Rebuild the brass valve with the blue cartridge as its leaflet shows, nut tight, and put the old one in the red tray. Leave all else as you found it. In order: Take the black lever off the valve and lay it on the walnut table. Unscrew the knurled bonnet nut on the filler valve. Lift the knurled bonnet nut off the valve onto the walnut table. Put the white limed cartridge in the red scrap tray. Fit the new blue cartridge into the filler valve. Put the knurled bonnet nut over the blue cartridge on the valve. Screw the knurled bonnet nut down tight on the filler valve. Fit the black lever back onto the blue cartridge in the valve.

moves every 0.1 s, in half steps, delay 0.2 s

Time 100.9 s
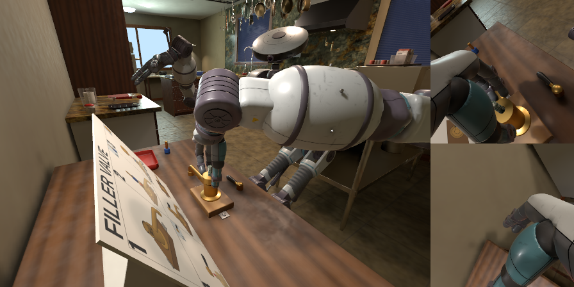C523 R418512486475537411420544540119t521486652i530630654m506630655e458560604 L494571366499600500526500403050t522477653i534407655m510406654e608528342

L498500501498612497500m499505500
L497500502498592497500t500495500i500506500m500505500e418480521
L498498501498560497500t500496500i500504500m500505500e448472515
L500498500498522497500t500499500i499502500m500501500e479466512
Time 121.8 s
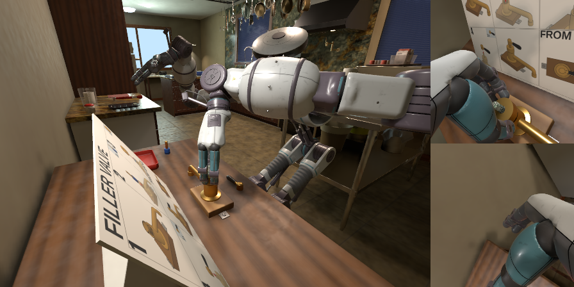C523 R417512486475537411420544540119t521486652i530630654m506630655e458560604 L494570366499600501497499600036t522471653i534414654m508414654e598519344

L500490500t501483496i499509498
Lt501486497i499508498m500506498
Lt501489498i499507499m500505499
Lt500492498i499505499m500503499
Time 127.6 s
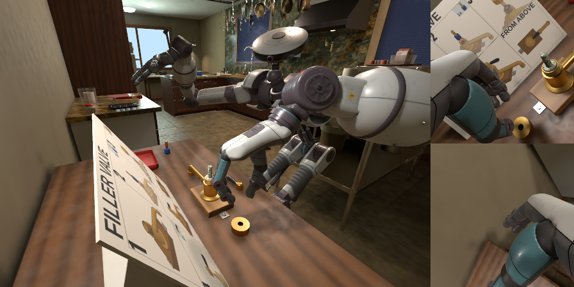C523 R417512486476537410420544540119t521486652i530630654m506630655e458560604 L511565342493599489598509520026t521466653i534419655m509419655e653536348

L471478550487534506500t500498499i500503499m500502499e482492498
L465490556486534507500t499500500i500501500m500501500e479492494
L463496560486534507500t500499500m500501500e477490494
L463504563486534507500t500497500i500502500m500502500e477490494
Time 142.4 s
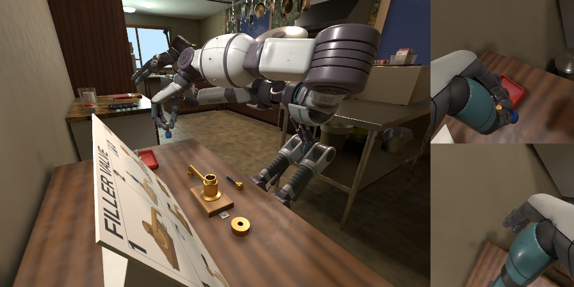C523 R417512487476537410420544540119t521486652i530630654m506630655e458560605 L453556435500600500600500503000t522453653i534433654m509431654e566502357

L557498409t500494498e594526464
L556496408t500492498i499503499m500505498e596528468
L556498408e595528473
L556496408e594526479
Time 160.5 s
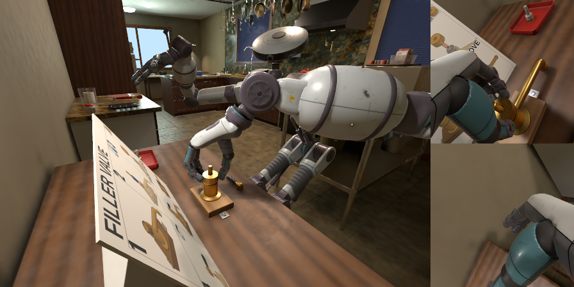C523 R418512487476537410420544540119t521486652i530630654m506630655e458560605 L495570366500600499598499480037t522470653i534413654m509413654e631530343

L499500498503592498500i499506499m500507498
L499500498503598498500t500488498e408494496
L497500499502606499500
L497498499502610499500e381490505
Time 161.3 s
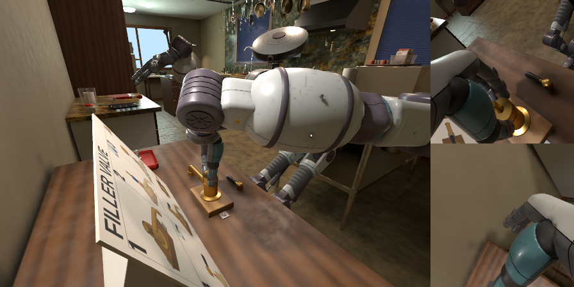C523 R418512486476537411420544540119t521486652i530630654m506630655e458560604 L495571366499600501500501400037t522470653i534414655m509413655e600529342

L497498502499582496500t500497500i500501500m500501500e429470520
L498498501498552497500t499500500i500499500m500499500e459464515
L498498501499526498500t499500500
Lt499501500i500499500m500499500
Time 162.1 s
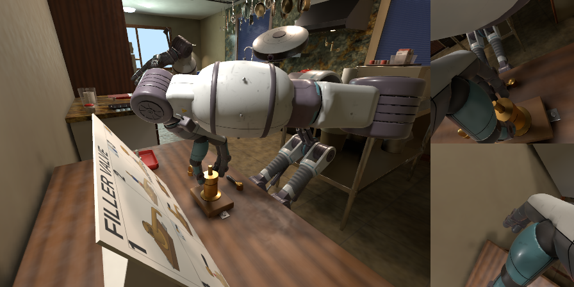C523 R418512486476537410420544540119t521486652i530630654m506630655e458559605 L494571366500600500427500432041t522473654i534412655m509411655e580522347

L500500500500474500500
L502500499498442501500t500501500i499500500
L502500499498412501500i500501500e573506483
L505500497500394500500
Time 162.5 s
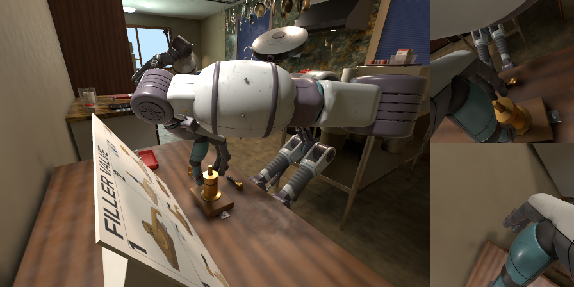C523 R417512487476537410420544540119t521486652i530630654m506630655e458559605 L494571366500600500433500426051t522477654i534406655m509407655e582522346

L503500498501390502500e603506482
L503500501501388502500
L503500501501388502500e620508490
L503500501502392503500
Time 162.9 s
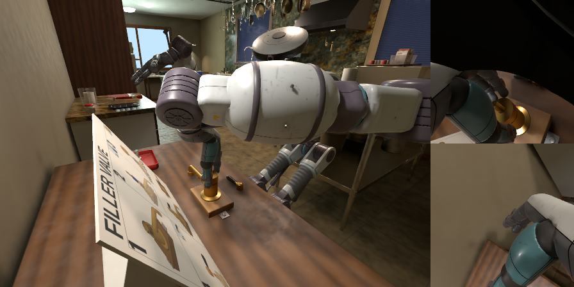C523 R418512486476537410420544540119t521486652i530630654m506630655e458559605 L494571366501600499494499400051t522478654i534407655m509406655e597523343

L503500501501396504500
L503500501501402504500e599508504
L501500502499410506500
L501500502498416504500
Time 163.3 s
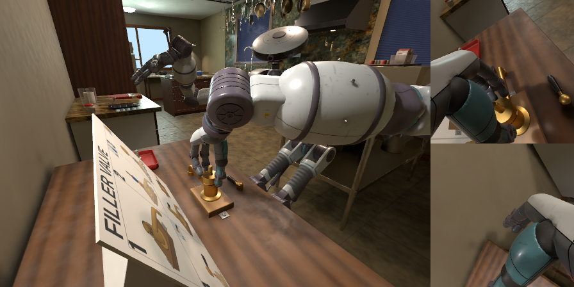C523 R418512486476537410420544540119t521486652i530630654m506630655e458559605 L495571366502600500565498424051t522478654i534407655m509406655e619525342

L501500502499420503500
L500500500499422503500
L500500500498422501500e514514500
L501500502497422502500
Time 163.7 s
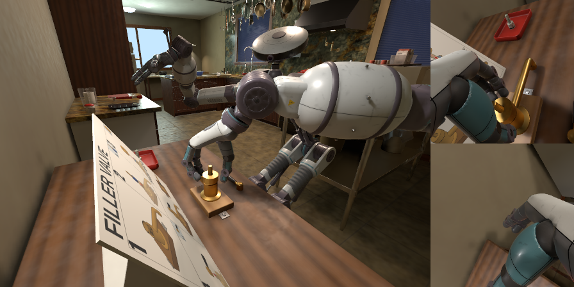C523 R418512486476537410420544540119t521486652i530630654m506630655e458559605 L495571366501600500597499474051t522478654i534407655m509406655e631525343

L499500503496420501500e479516494
L498498501496416501500
L498500501497410499500
L498500501497404499500
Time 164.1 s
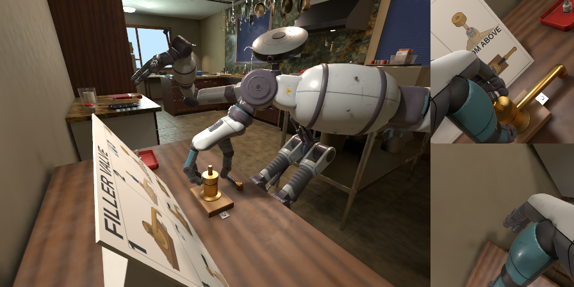C523 R418512486476537410420544540119t521486652i530630654m506630655e458559605 L495571366500600501596499528051t522478654i534407655m509406655e631528343

L497500502496398498500
L497500502496392498500t500498500i500503500m500502500
L497498502495388496500t500494500i500506500m500505500e371468508
L498498501495392496500i500506500m500505500e380460515
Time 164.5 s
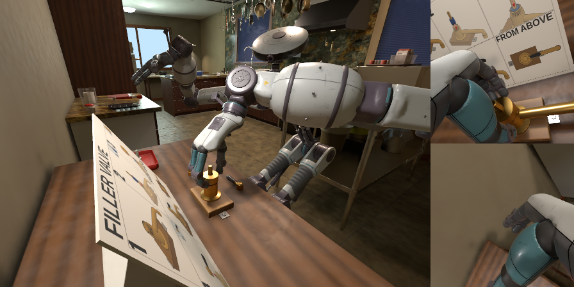C523 R418512486476537411420544540119t521486652i530630654m506630655e458559605 L495571366499600502558499581051t522478654i534407655m509406655e618525342

L498496501495418496500t500495500i500505500m500505500
L500496500495450496500t500499500i500502500m500501500
L500498500498490497500t500489497i499507498m500505498
L500500500498522497500t501478494i498512497m500510496e515496497
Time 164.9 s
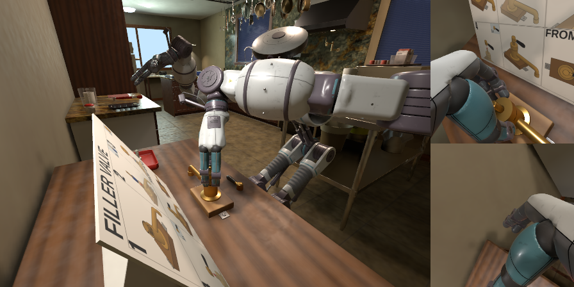C523 R417512486475537411420544540119t521486652i530630654m506630655e458559605 L494571366498600501491499600040t522472654i534412655m509411655e597520344

Re500504500 L503500501499562498500t502476493i498513496m500512496
L503500501500592500500i499513497e599512487
L503500498503608501500t502478495
L503500498503612501500
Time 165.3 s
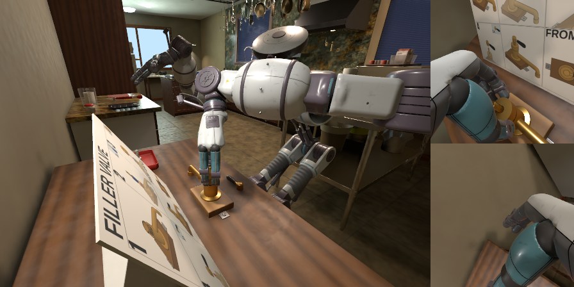C523 R417512487476537410420544540119t521486652i530630654m506630655e458559605 L494571366500600500502500600036t522470653i533414654m509413654e598520343

L502500499502608503500t501479495i498512497m500510497e614534499
L502500499502602503500t501482496i498510498m500508498
L502500499504594502500t501484496i498509498m500507498
L502502499504588502500t501486497m500506499
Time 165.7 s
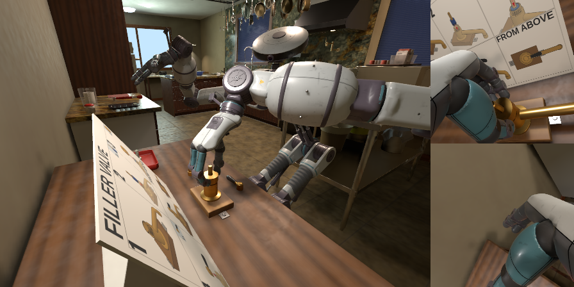C523 R418512486476537410420544540119t521486652i530630654m506630655e458560605 L495571366502600499570499571036t522470653i534414654m509414654e620525342

L502502499505584504500t501487497i499508498
Re499500498 L502502499504584502500e521508503
L501500497504582502500t500488497m500506498
L499500498503584501500
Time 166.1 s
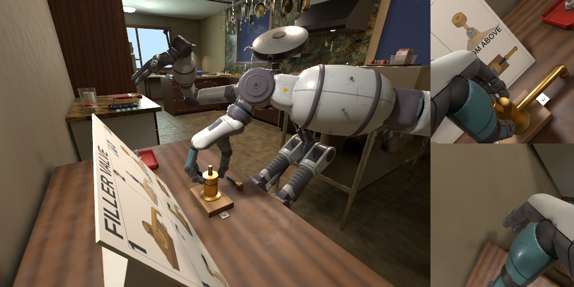C523 R418512486476537410420544540119t521486652i530630654m506630655e458559605 L495571366501600499599499516036t522470653i534414654m509413654e631530343

L499500498503584501500
L499500498503586501500t501485497i499509498m500507498e450500493
L499500498503590498500t501482496i499510498
L499500498503596498500m500508498e417494495
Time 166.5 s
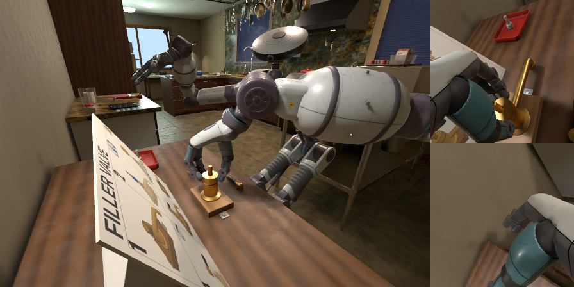C523 R417512486476537411420544540119t521486652i530630654m506630655e458560605 L495571366500600499591500459036t522471653i534414654m509414654e629531342

L497500499502604499500
L498498501502608499500t501483496
L498498501501612497500t501485497m500507498e380492507
L497498499501612497500i499509498e385478514
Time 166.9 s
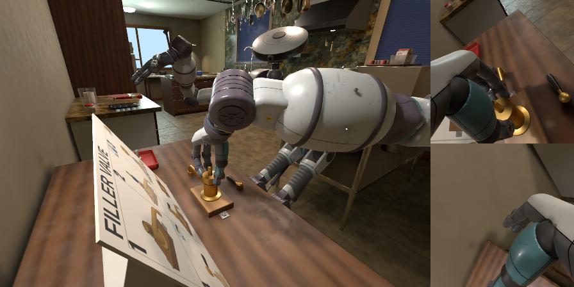C523 R417512486475537411420544540119t521486652i530630654m506630655e458559605 L495571366499600500547500412036t522470653i534414655m509413654e614530341

L498498501498612497500t501486497i499508498
L498498501498612497500t500487497m500506498e397480522
L498498501499596496500t500493499i499504499m500503499e416470522
L498496501499568496500t500499500i500500501m500501500e447458518
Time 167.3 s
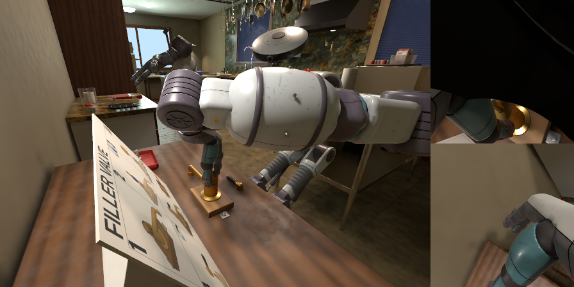C523 R417512486475537411420544540119t521486652i530630654m506630655e458560604 L494571366498600500472500404036t522470653i534414655m509413654e593528343

Lt500501500i500499500m500499500e477464513
L500496500499496498500e501472504
L502500499499458498500t500501500i500500499m500499500e526490495
L502500499497422499500i500499500m500499500
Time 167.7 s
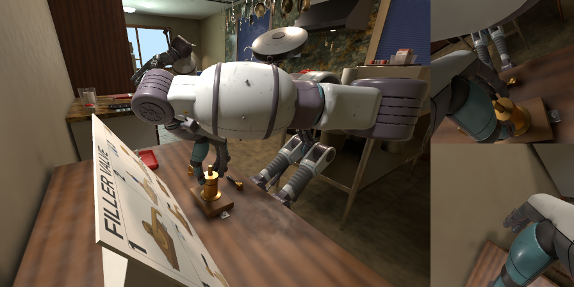C523 R417512486476537410420544540119t521486652i530630654m506630655e458559604 L494571366500600501430500429039t522471653i535412655m509412655e581522346

L502504499498398501500t500504500i500495500m500495500
L503500498501388502500t500505500i499493500m500495500
L504500499501388502500i499496500e613516483
L503498501501388502500
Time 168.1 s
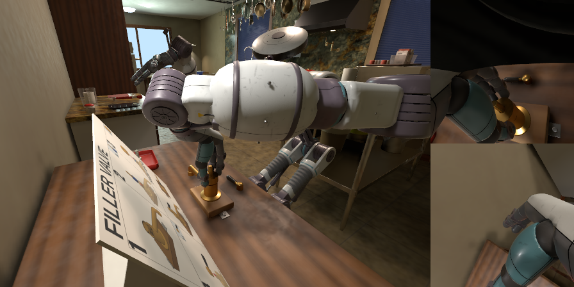C523 R417512486476537410420544540119t521486652i530630654m506630655e458560605 L494571366501600499469499405042t522473653i535411655m509410655e591522344

L501500502501390504500t499500500e617504495
L503500501501394504500
L503500501501400504500
L501500502501408504500
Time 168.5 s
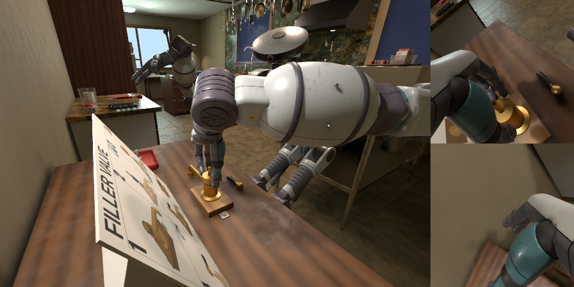C523 R418512486476537410420544540119t521486652i530630654m506630655e458560605 L494571366502600499545498411051t522478653i534406655m509407655e612524342

L501500502501414504500e569502507
L501500502499418503500
L501498502499420503500
L501500504498420501500e519518500
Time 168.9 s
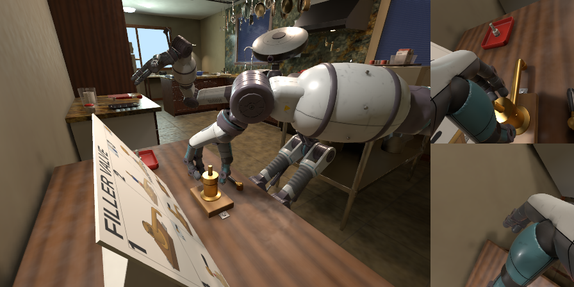C523 R418512486476537410420544540119t521486652i530630654m506630655e458560604 L495571366501600500590499457050t521477653i534407655m509406655e628525343

L499500503497418502500e505524497
L500502500497418502500
L498500501497416502500e468504495
L498498501497412499500
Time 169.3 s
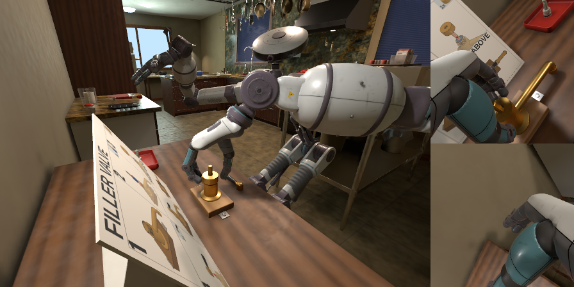C523 R418512486476537410420544540119t521486652i530630654m506630655e458560605 L495571366501600501599499512050t521477653i534407655m509406655e632527343

L499498503497406499500
L498498501496398498500e407468497
L497498502496392498500t500499500i500501500m500501500
L497498502495390496500t500495500i500505500m500505500e373466507
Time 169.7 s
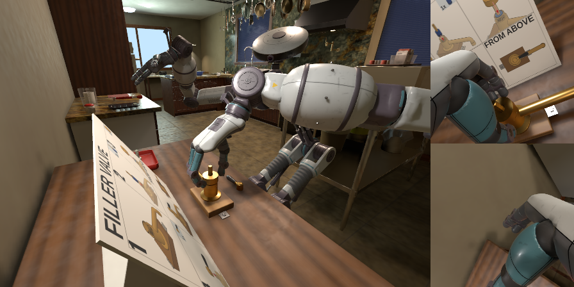C523 R418512486476537411420544540119t521486652i530630654m506630655e458560605 L495571366500600502574499567050t521477653i534407655m509406655e624527342

L497500502495392496500e373464515
L498498501495412496500t500495500i500505500m500505500e400456519
L498498501495442496500t500496500i500504500m500504500e433454518
L500498500498470497500t501494499i500503499m500504499
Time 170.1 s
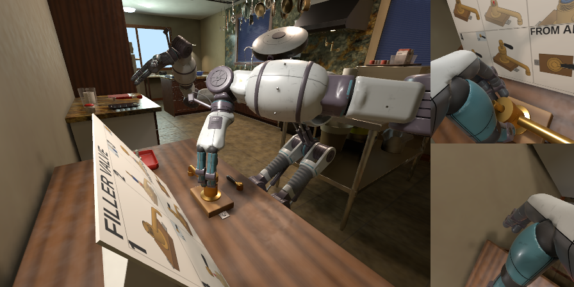C523 R417512486476537411420544540119t521486652i530630654m506630655e458559605 L495571366499600502508498600043t521474653i534410655m509410655e602520343

L500498500t502481496i499509498m499509497
Lt503470491i498515496m499515494
Lt503474492i498512497m499513495
Lt502476493i499512497m500512496
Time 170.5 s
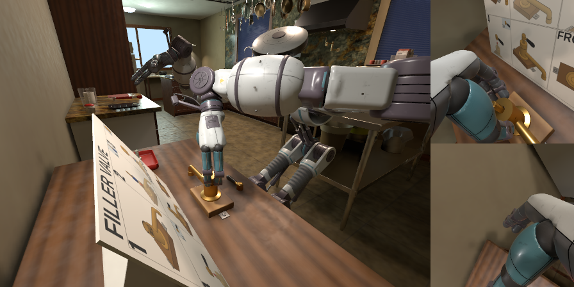C523 R417512486476537410420544540119t521486652i530630654m506630655e458559605 L494571366500600501480499598038t521471653i534413654m509413655e593515345

L500498500500510500500t502478495m500511497e512492499
L502498499500526500500t502480495i499511498
L502500499500556500500t502481496i499510498m500510497
L502500499501588502500t501483496i498509498m500508497e594522486
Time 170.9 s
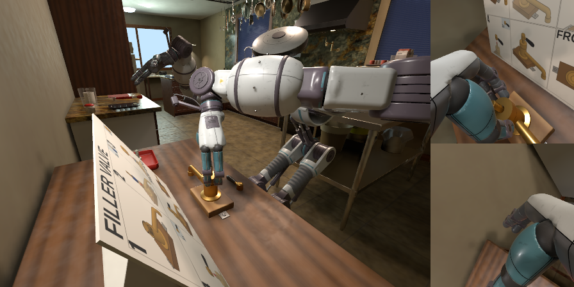C523 R417512486476537410420544540119t521486652i530630654m506630655e458560605 L494571366500600500483500598036t521470653i534414654m509413654e594514345

L502500499503606501500t500485497i499507499m500507498
L502502499503610501500t500487497m500506498e622540489
L502502499502608503500i499507499
L503502501502602503500t500488498i499506499e601538500
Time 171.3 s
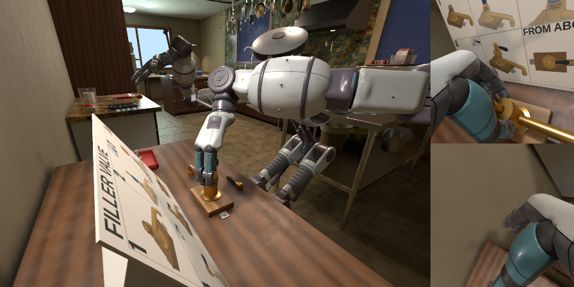C523 R418512486476537410420544540119t521486652i530630654m506630655e458560604 L495571366501600500535500594036t522470653i534414654m509414654e609517343

L502502499504596502500t500489498m500505499
L502502499504588502500i499506499
L502502499504584502500t500490498
L500502500506582501500e523514502
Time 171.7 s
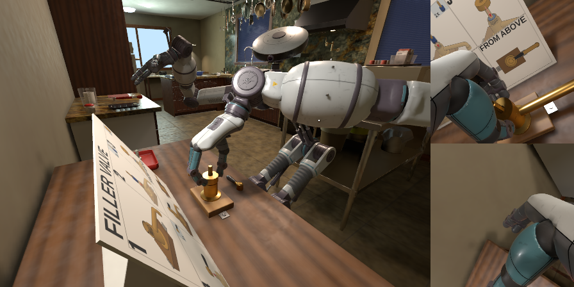C523 R418512486476537410420544540119t521486652i530630654m506630655e458559605 L495571366501600498588499547037t522471653i534414655m509413654e627524343

L500502500506582501500
L500502500506580501500t500491498i499505499
L500502500503580501500e472498497
L499502498502582499500
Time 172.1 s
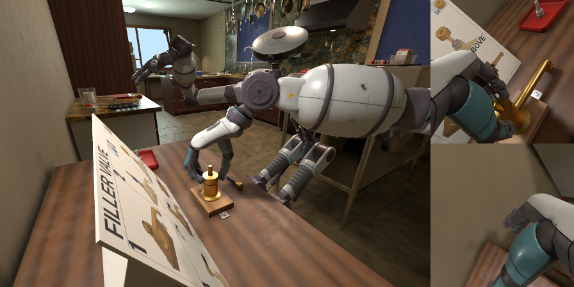C523 R418512486476537410420544540119t521486652i530630654m506630655e458560605 L495571366500600499600500491037t521470653i534413655m509413655e632528343

L499500498502586499500t500489498i499506499
L499500498503592498500t500488498m500506498
L499500498503598498500e408494499
L497500499501604497500
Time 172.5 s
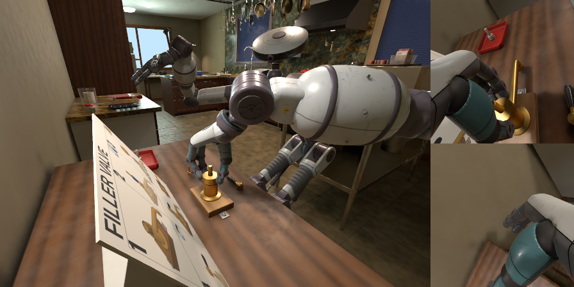C523 R418512487475537411420544540119t521486652i530630654m506630655e458560605 L495571366499600499578500438037t521471653i533414655m509413655e625528342

L498500501499608498500t500489498e381488505
L498500501501612497500t500490498
L498498501499612496500t500491498m500505498e384486517
L497498499498612497500i500505499
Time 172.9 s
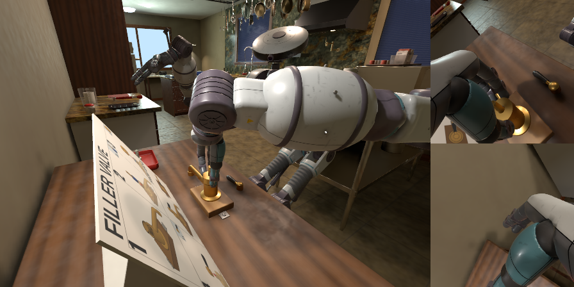C523 R418512486475537411420544540119t521486652i530630654m506630655e458559605 L495571366498600500518500402037t521470653i533413655m509413655e606527342

L498498501498604497500t500494499i500504499m500503499e409484522
L498498501498578497500t500498500i500501500m500501500e433480518
L498498501498546497500t499500500i499500500m500499500e460472512
L500498500496508498500t499500500i499499500e488472508
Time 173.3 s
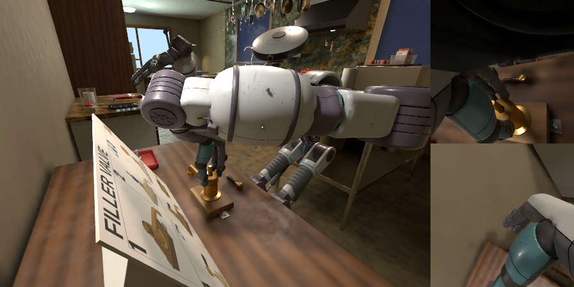C523 R417512486476537411420544540119t521486652i530630654m506630655e458559605 L494572366498600501444500417037t522471653i534414655m509413654e586526345

L502498499496474498500t499501500m500499500
L503500498497434499500t500501500i500499500m500499500e546494489
L502502496499406498500t500503500i500497500m500496500
L503500498500390500500t501506500i500494500m500495500
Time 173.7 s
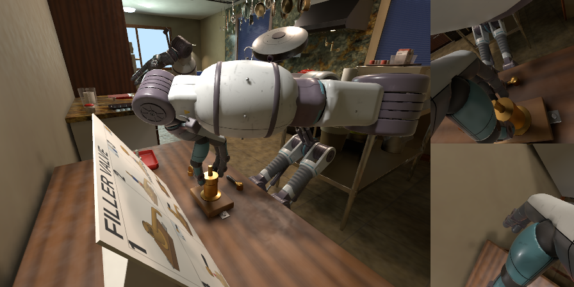C523 R417512486476537410420544540119t521486652i530630654m506630655e458560604 L494571366499600500435500424040t521472653i533411655m509412655e583521346

L504500499501388502500t500505500i500496500
L504500499501388502500t500502500
L502500499501388502500e617510492
L501498502499392503500
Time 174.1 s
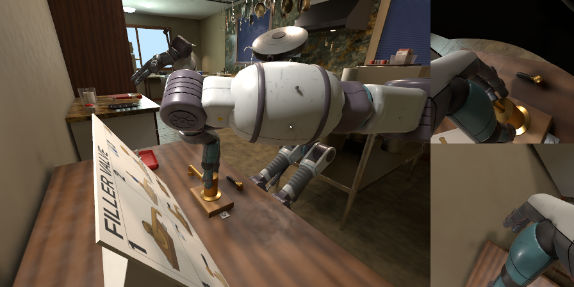C523 R417512486476537410420544540119t521486652i530630654m506630655e458560605 L494572366501600499500499400050t521477653i533407655m509408655e599523343

L503498501499396503500
L503500501501404504500e587508505
L503500501501412504500
L501500502499416503500
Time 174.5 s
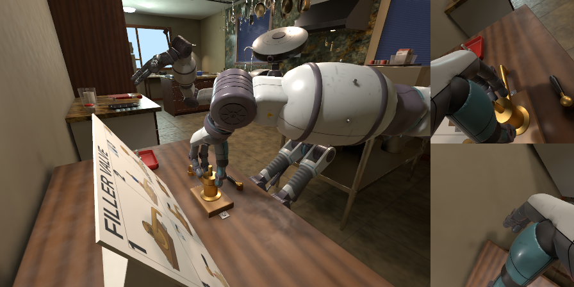C523 R418512486476537410420544540119t521486652i530630654m506630655e458560605 L495571366502600499568498427050t521477653i533406655m509407655e620525342

L499502503499418503500
L499500503498420504500
L501500502497420502500e512514499
L500498500497418502500
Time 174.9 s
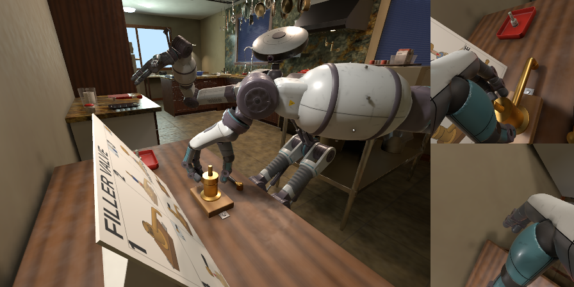C523 R418512486476537410420544540119t521486652i530630654m506630655e458560605 L495571366501600501598499478050t521477653i533406655m509407655e631526343

L498500501498416501500e472512494
L498498501497412499500
L498500501497408499500
L498498501494402499500
